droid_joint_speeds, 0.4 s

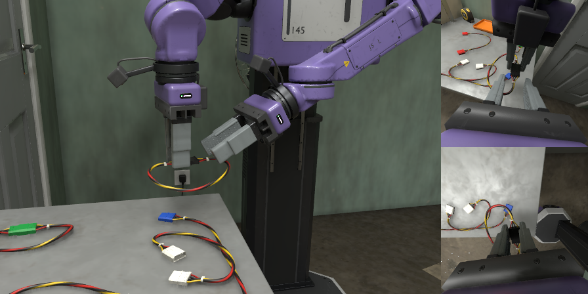R joints 128 -17 -36 108 -137 54 6, 455 -386 900, 0 0 -100, -99 -17 0, 23. L joints 93 -16 58 70 10 1 96, 445 -323 907, 15 -85 -50, -99 -17 0, 40. Torso joints 757. Camera 1122 -460 1115, -94 20 -28, 21 98 1

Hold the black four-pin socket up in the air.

[0.00, 0.00, 0.00, 0.00, 0.00, 0.00, 0.00, 1.00, -0.02, -0.05, -0.01, -0.07, 0.01, -0.02, 0.01, 0.58, 0.000]
